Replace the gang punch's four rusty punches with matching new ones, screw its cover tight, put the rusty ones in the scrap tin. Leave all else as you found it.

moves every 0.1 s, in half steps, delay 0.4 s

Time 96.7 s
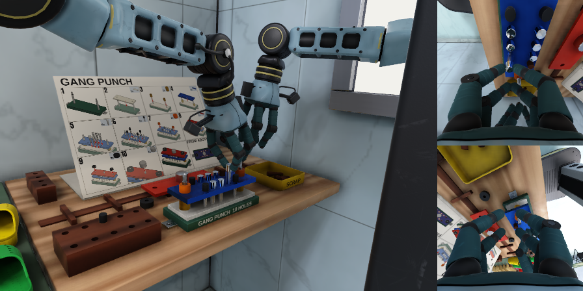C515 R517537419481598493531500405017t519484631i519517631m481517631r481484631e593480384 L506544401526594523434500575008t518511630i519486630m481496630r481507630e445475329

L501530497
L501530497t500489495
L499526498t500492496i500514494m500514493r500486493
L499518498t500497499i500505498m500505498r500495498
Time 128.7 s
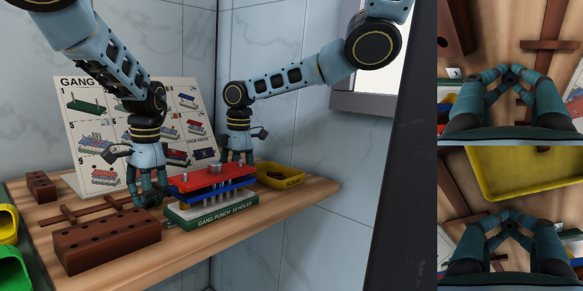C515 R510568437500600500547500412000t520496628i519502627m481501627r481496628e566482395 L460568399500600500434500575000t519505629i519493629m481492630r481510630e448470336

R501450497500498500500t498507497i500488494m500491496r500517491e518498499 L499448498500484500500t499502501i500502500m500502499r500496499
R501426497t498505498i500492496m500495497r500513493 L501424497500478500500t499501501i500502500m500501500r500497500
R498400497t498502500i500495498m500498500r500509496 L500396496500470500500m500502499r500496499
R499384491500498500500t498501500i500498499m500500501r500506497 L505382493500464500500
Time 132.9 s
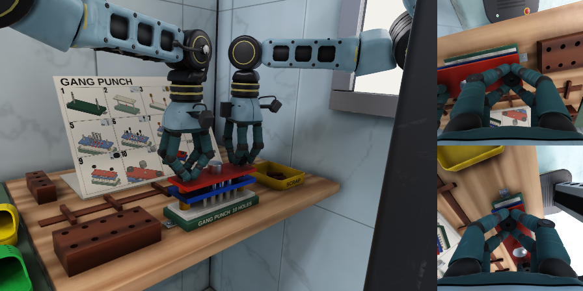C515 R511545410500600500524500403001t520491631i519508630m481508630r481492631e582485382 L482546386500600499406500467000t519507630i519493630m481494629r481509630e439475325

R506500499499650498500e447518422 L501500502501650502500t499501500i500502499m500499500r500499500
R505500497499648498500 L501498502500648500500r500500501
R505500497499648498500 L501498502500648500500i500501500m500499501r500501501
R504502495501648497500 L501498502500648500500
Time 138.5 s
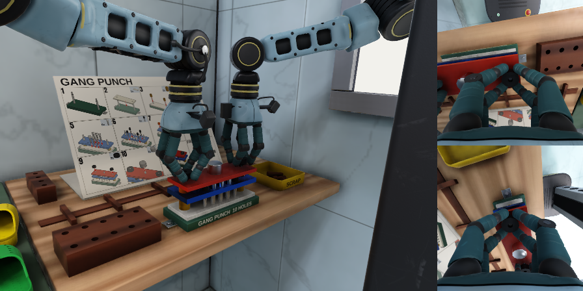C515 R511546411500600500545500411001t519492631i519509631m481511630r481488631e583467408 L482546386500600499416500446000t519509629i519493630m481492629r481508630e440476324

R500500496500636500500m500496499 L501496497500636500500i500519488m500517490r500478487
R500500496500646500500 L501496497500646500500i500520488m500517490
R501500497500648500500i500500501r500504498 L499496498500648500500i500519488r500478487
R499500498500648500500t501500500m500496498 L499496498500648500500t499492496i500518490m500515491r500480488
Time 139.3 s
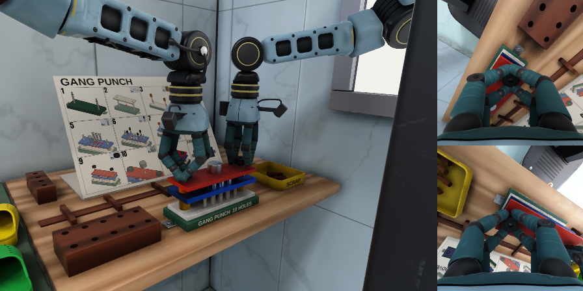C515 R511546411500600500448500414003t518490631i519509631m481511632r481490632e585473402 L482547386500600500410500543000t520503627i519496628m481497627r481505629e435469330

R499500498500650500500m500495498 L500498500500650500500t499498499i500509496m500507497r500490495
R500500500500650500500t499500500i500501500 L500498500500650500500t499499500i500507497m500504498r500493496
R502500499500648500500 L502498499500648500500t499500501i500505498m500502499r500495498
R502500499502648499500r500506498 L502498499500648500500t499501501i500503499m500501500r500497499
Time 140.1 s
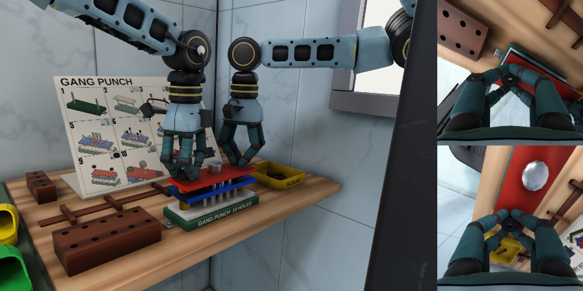C515 R510546411500600499420500560003t518490631i519509631m481510631r481489631e582484385 L482546386500600500552500586000t520504629i519494630m481495629r481506630e432459337

R502500499500648500500t500501499r500507497 L502500499500650500500i500500499m500499500r500500499
R502500499502648499500 L502500499500650500500
R502500499502648499500 L502500499500650500500m500498501r500500501
R502498499502648499500 L500500500500648500500i500501500
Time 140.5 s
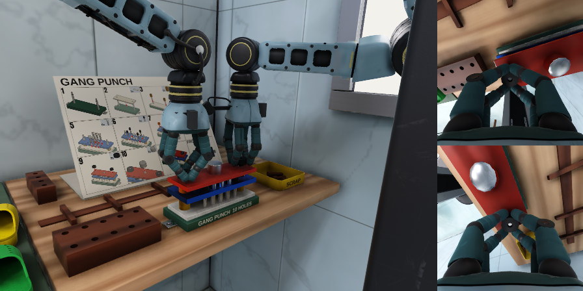C515 R510546411500600499491501600003t518490631i519509631m481510631r481489631e577488374 L482546386500600500598500519000t519506630i519493631m481494630r481507631e432455341

R502498499501648497500t500501500 L500500500498648501500i500502500m500500501r500499500
R501498497499648498500e432500435 L502500499498648501500
R501500497499648498500r500507497 L502500499500648500500i500501500m500499500
R501500497502626499500t500491500i500511501m500505499r500498498 L502500499500628500500t500501500i500500499m500498500r500500499
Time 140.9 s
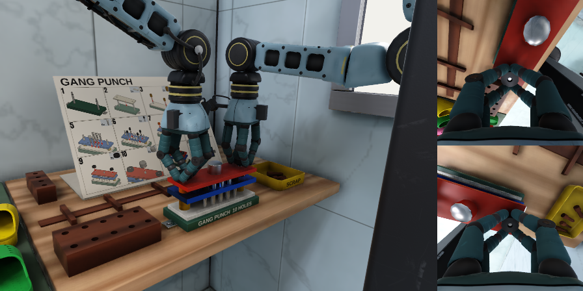C515 R510546411499600499568501574003t518490631i519509631m481510631r481490631e569491361 L482546386500600501580500440000t519507630i519492630m481494630r481508630e433450343

R501500497502588499500t500489500i500513500m500507498r500496498e465494472 L502500499500590500500t500505501i500496500m500494501r500504500
R502498499502524499500t500489500i500512500m500507498r500495498 L501500497500524500500t500509501i500491500m500489501r500508500
R502498499500452500500t500497500i500503500m500505500r500494500e534506531 L502500499500452500500t499510501i500490501m500488502r500509501
R502498499500396500500t500501500i500498500m500503501r500495501 L502500499500396500500t499508500i500491501m500489501
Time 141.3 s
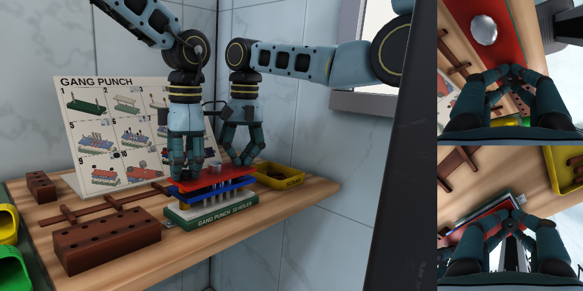C515 R510546411499600499600501499003t518490631i519510631m481510631r481490631e558491351 L482546386500600500510500400000t519507630i519492630m481494630r481508631e434447346

R502500499500366500500r500496502 L502500499500366500500t500503500i500495500r500504500
R501500497500354500500e567500572 L501498497500356500500t500501500i500498500m500498500
R501500497500352500500m500500501r500499501 L499498498500352500500
R501500497500350500500 L500498496500352500500m500501500
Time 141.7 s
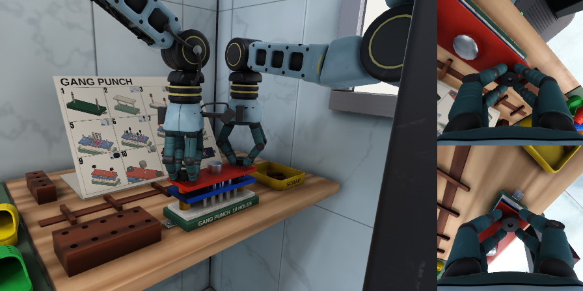C515 R510546411500600500599500489025t518480631i519521631m481517630r481485629e560491353 L482547386500600500499500400016t519516631i519485631m481485631r481515631e434448346

R502498499498352501500 L499500498500352500500
R502498499498352501500 L501500497500352500500
R501498497498352501500 L499500498500352500500
R501500497498352501500 L501500497500350500500
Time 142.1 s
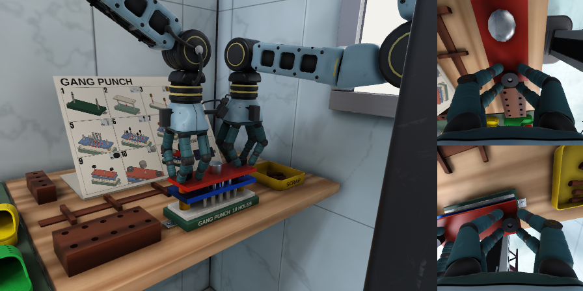C515 R510546411500600500577499564021t518482631i519519631m481518631r481482631e571491364 L482546386500600500571500430021t519518631i519481631m481481631r481518631e433451343

R501500497498352501500 L501500497501350502500
R502500499498352501500 L501498497501352502500
R501498497498352501500 L501498497501352502500
R502498499500352500500 L501498497500352500500
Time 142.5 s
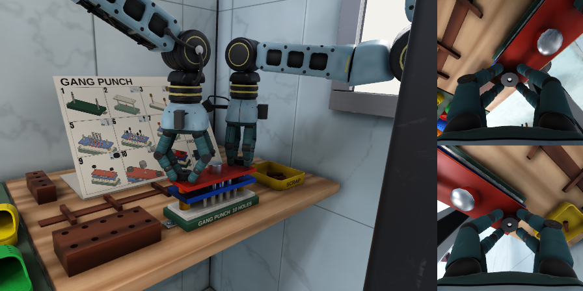C515 R510546411500600500504500600020t518482631i519518631m481518631r481482631e578488376 L482546386500600500600500506021t518518631i519481631m481482631r481518631e432455340

R501498497500352500500 L501500497500352500500
R501498497500352500500 L498500497500352500500
R501498497499352498500 L498500497501352502500
R502498499499352498500 L498500497501352502500
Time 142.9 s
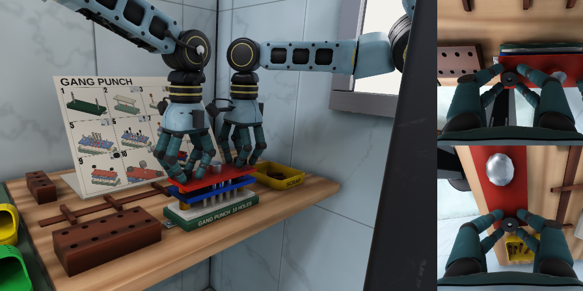C515 R510546411500600500428500570020t518482631i519518631m481518631r481482631e583483387 L482546386500600500562500578021t518518631i519481631m481482631r481518631e432460337

R502498499499352498500 L501500497500352500500
R502500499498352501500 L501500497500352500500
R499500498498352501500 L501500497500352500500
R499498498498352501500 L501500497501352502500e514528480
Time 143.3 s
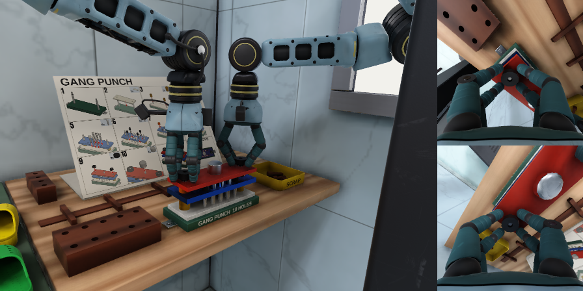C515 R511546411500600501400500493020t518482631i519518631m481518631r481482631e584477396 L482546386500600500484500599021t518518631i519481631m481482631r481518631e433465333

R501498497500352500500 L501500497501350502500
R501498497500352500500t500505500i500495500m500495500r500505500 L499498498500350500500t500496500i500504500m500505500r500495500
R501498497500352500500 L499498498500352500500
R499498498500378500500i500495500m500494500r500505500 L498500497500376500500t500495500i500504500m500505500
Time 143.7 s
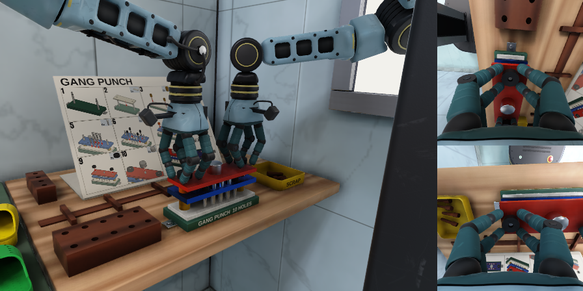C515 R511546411500600500438500422020t518482631i519518631m481518631r481482631e584472403 L482546386500600500416500555021t518518631i519481631m481482631r481518631e435470329

R499498498500422500500t500505500i500495500m500494500r500505500 L500500496500422500500t500495500i500504500m500505500r500495500
Rt500503499i500495498m500494498r500505498 Lt500495500i500504500m500504500r500495500
R501498497500488500500t500515493i500477488m500477488r500523488 Li500504500
Rt500520489i500470482m500469481r500530482 L499498498501498502500t500494498i500509497m500510496r500491497
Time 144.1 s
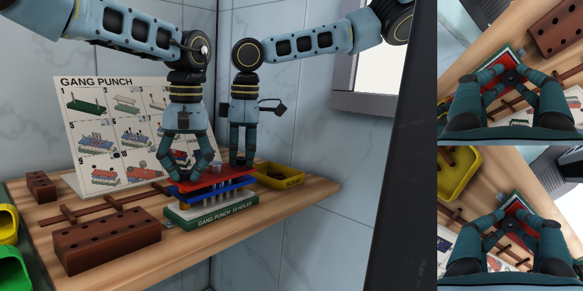C515 R511546411500600500516500401013t518486631i519515631m481514631r481486631e583468408 L482546386500600499403500474015t518515631i519484631m481486631r481515631e438475325

Rt500515493i500478488m500477487r500522488 Lt500483490i500526485m500528483r500474484
Rt500512494i500479488m500479487r500521487 Lt500475484i500535475m500538472r500464473
R500496500502508499500t499512494i500478486m500478486r500523486 L502498499500508500500t500484490i500525483m500526482r500474482
R500496500502546499500i500477485m500477485r500524485 L501496497502546499500t499490496i500519489m500518490r500480489
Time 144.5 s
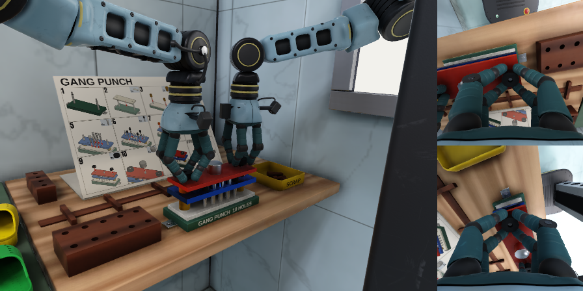C515 R510546411500600500540500408000t519493629i519506628m481506629r481493629e583467408 L482546386500600499412500452006t519511631i519489631m481488632r481511631e439476324

R500496500502590499500i500478486m500478486r500523486 L501494497502590499500t499494498i500516491m500514492r500483490
R502496499500626500500t499509496i500481489m500481489r500519489 L501496497502624499500t499497499i500512494m500510495r500487493
R502496499500642500500t499507497i500484491m500484491r500516491 L501496497500640500500t499497499i500511494m500509495r500487493
R502498499500648500500t499506498i500486493m500486493r500514493 L501496497500646500500i500510495m500508496r500488494
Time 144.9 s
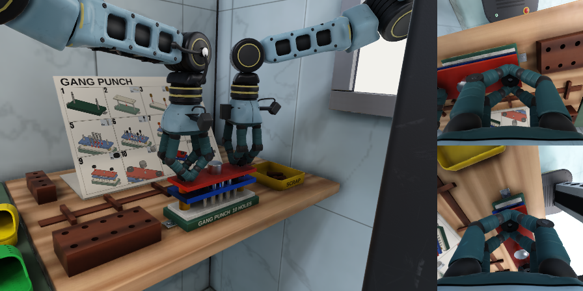C515 R510547411500600500539500408000t520497627i519504628m481503628r481495628e583467408 L482547386500600499412499452000t520501626i519495628m481499626r481504628e439476325

R502498499502648499500t499504498i500489494m500488494r500512494 L499496498500646500500t498498500i500509496m500507497r500489495
R502498499502648499500t499503499i500491496m500491496r500509496 L499496498500646500500t498499500i500508497m500505498r500491496
R502498499502648499500t499501500i500494498m500494498r500506498 L499498498500646500500t499500501i500506498m500503499r500493498
R502498499500648500500t499499501i500496499m500496499r500504499 L501498497500648500500t499502501i500504499m500501500r500495499
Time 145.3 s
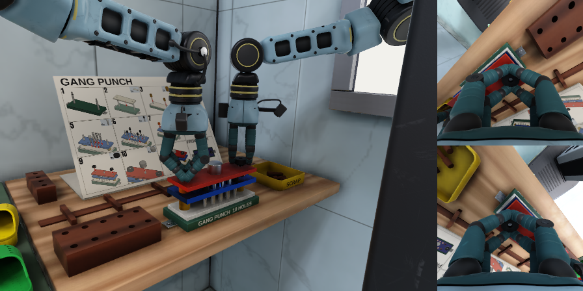C515 R510547411500600500473500404000t520497628i519504628m481504629r481495628e584471404 L482547386500600500402500518000t520502627i519494629m481499628r481506629e436471328

R502498499500648500500t499499501i500498499m500498499r500502499 L499498498500648500500t499503501i500502499m500499500r500497499
R502500499500646500500t499498501i500499500m500499500r500501500 L499498498500648500500t499503501i500502499m500498500r500498499
R502500499500646500500m500500499 L500500500500646500500t499503502i500501500m500497501r500499500
R501500497502646499500t499498501i500501500m500501500r500499500 L502500499500646500500t499504502i500500501
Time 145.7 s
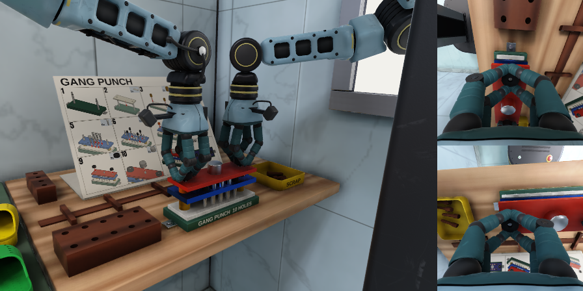C515 R510546411500600500411500455000t520496629i519506629m481505630r481495629e584476398 L482547386500600500447500585000t520503628i519493630m481498629r481506630e434466333

R502500499502648499500t499498501 L501500497500646500500m500497501r500501500
R502500499502648499500r500499500 L501500497500648500500
R502500499500648500500t499498501i500501501 L499500498500648500500i500500499m500497501
R501500497500646500500m500501501r500499501 L500500500500646500500
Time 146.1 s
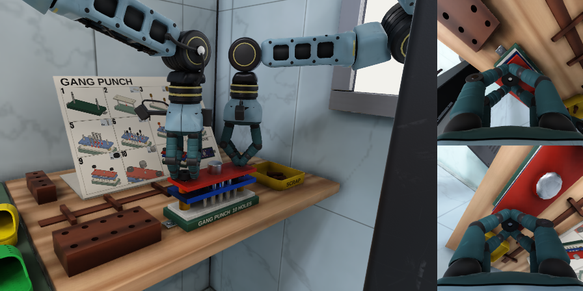C515 R510546411500600500403500525000t519494630i519506630m481506630r481494630e584480393 L482547386500600500516500599000t520504629i519493630m481496629r481506630e433462335

R501500497500646500500i500502501 L500500500500646500500
R501500497502646499500 L499500498500646500500m500496501r500501500
R501500497502646499500 L499498498499648498500
R501500497502646499500 L500498500499648498500t499502501i500500501
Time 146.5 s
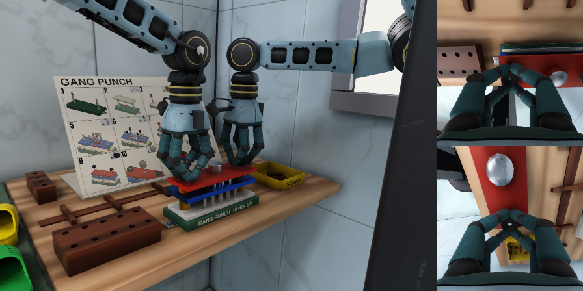C515 R510546411500600499463501593000t519493630i519506630m481506630r481493630e580486380 L482547386500600500589500546000t519507630i519492630m481496629r481507630e433456340

R502500499502646499500t500499500 L500500500500648500500m500497502
R499500498502646499500 L500500500500646500500
R499500498502646499500 L500500500500646500500
R499500498500646500500r500499500e434500434 L500500500500646500500
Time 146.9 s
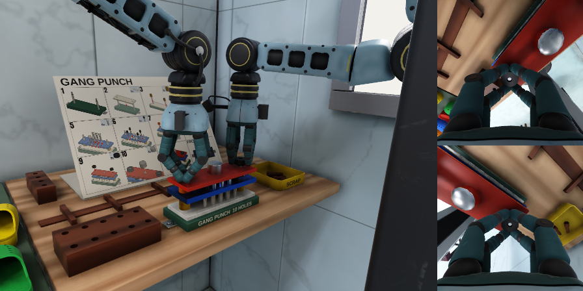C515 R510546411500600499543501590000t519493631i519506630m481507630r481493630e574490368 L482547386500600500594500466000t519507630i519491630m481495629r481508630e433452343

R500500500500640500500m500502500r500498500 L502500499500640500500m500497501
R500500500500608500500t499497500i500504500m500504500r500496500 L502500499500608500500t500503500i500497500m500495501r500502500
Rt499493501i500508501m500508501r500492501 Lt500507500i500493500m500490501r500506500
R502500499502486499500t500491501i500511501m500510501r500490501 L502500499500488500500t500509500i500490500m500488501r500508500
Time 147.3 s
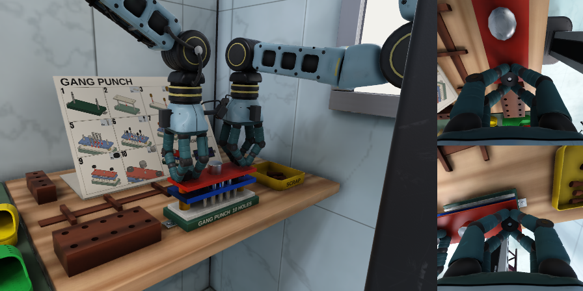C515 R510546411500600500592501539000t519492630i519507630m481507630r481493630e566492359 L482547386500600500548500412000t519508631i519492631m481495630r481509630e434449344

R502500499502420499500i500510501m500509501r500491501e541504539 L503500501500422500500t500508501i500491501m500488502r500507501
R503500498502376499500t500496500i500508500m500507500r500494500 L502500499500376500500t500505500m500491501
R502500499500358500500i500503500m500503500 L502498499500358500500t500502500m500496500
R501500497500352500500r500499500 L501498497500354500500i500499500m500499500
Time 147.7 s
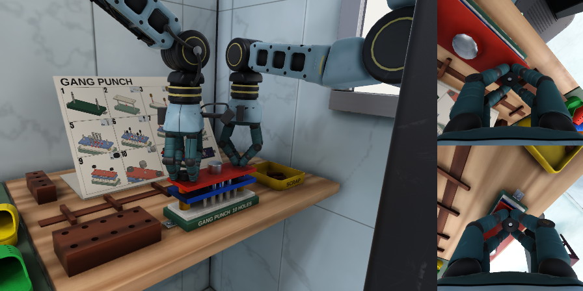C515 R510546411499600500597501474007t518488631i519510630m481511631r481489631e558491350 L482547386500600500484500401007t519512631i519489630m481491630r481512631e435447346

R501498497500352500500i500499500e562492578 L501498497500352500500r500501500
R501498497498350501500 L498500497500352500500m500501500
R501498497498352501500 L501500497500352500500
R501500497498350501500 L501500497500352500500
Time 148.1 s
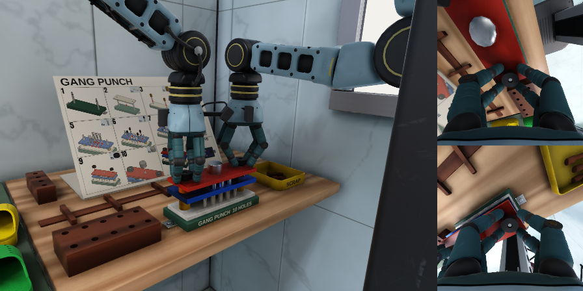C515 R511547411500600500593500537020t519482631i519519631m481518631r481482631e567491360 L482547386500600500547500412020t519518631i519482631m481481631r481517631e434450344

R501500497498352501500 L501500497500352500500
R501498497500352500500 L499498498501352502500
R501498497500352500500 L501498497501352502500
R502498499500352500500 L501500497501350502500
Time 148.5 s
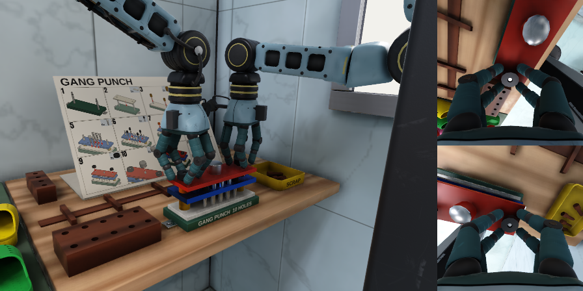C515 R510547411500600500534500594020t518482631i519518631m481518631r481482631e576489372 L482547386500600500597500475021t519518631i519482631m481482631r481518631e433454341

R502500499497352499500 L501500497500350500500
R502500499497352499500 L501500497500352500500e502524483
R501498497497352499500 L501500497500352500500
R501498497500352500500 L499500498501352502500
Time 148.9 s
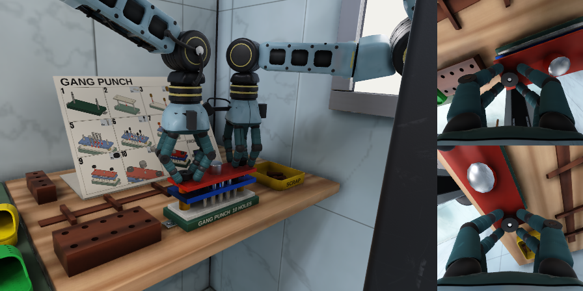C515 R510547411500600501453499588020t518482631i519518631m481518631r481482631e582484384 L482547386500600500584500555021t519518631i519482631m481482631r481518631e433458338

R499498498500352500500 L498500497500352500500
R501498497500352500500 L498498497500352500500
R501498497498352501500 L500498496500352500500
R501498497498352501500 L501500497501352502500
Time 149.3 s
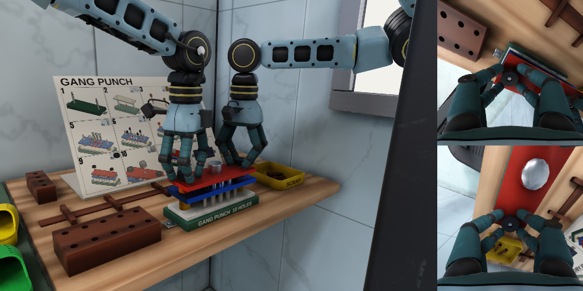C515 R510547411500600500403500524020t518482631i519518631m481518631r481482631e584479393 L482547386500600500515500599021t519518631i519482631m481482631r481518631e433462335

R502498499500352500500 L501500497501352502500
R500500500500352500500 L501500497500352500500
R499500498500352500500t500505500i500496500m500495500r500505500 L501500497500352500500t500495500i500505500m500505500r500494500
R499498498500352500500 L498500497500350500500
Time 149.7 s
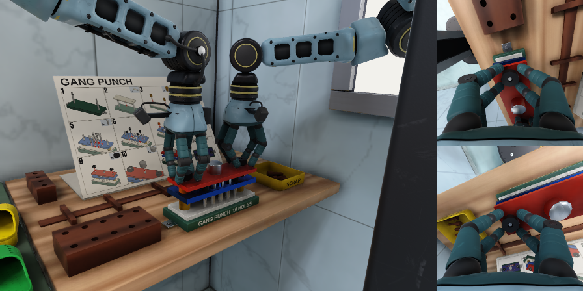C515 R511547411500600500417500444020t518482631i519518631m481518631r481482631e584474401 L482547386500600500437500578021t519518631i519482631m481482631r481518631e434467331

R500498496500360500500t500505500i500496500m500495500r500505500 L499500498500358500500t500495500i500505500r500494500
R501498497500398500500t500505500i500496500m500495500r500505500 L498500497500398500500t500495500i500505500m500505500r500495500
Ri500496500m500495500r500504500 L501500497500444500500t500499500i500502500m500501500r500498499
Rt500501500i500499500m500499500r500501500 Lt500490495i500516493m500516493r500483492
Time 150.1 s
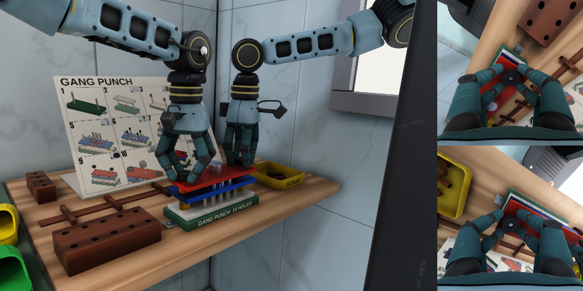C515 R510547411500600500485500401016t518484631i519517631m481517631r481484631e584469406 L482547386500600500400500506017t519516631i519484631m481484631r481516631e437473327

Rt500506497i500492497m500491496r500510496 L501498497t500479488i500530481m500530481r500469480
Rt500508495i500487494m500487493r500514493 Lt500477487i500532478m500533478r500467477
Rt500504498i500493497m500493497r500508497 Lt499483490i500528480m500527481r500470479
R501498497502524499500t500505498i500492496m500489495r500511495 L501494497501524502500t499487493i500526482m500524484r500473481
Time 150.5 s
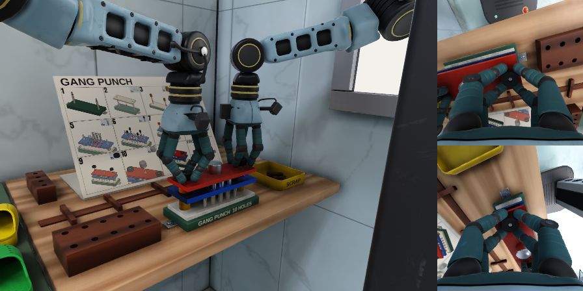C515 R510547411499600500537500407007t518489631i519513631m481512631r481488631e583467409 L482547386500600499411500454008t519512631i519488631m481488631r481511631e439476325

R501496497502568499500t500508497i500487494m500484492r500514493 L501494497503568501500t499488494i500524484m500521486r500474483
R501498497502610499500t500510495i500485492m500482490r500516491 L501494497502610499500t499489494r500475483
R501496497500634500500t500510495i500485493m500482491r500515492 L501494497500636500500t498490495i500522486m500519488r500476485
R501496497500644500500t500510495i500484492m500482491r500517491 L501496497500644500500t498492496i500519489m500515491r500479487
